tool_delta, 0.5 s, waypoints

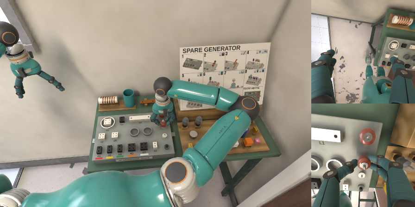R 28 727 522, 2 100 0, 97 -2 25, 22, tips 0 -20 145, 12 19 146, -12 20 146. L -451 511 521, 0 100 0, 98 0 18, 126, tips 0 75 145, 12 -74 147, -12 -74 147. Base. Camera 1621, -1 75 66, 100 1 0

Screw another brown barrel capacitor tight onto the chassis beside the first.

R501501501501498634485t500515495i500489497m500485495 L500500500 B500500500
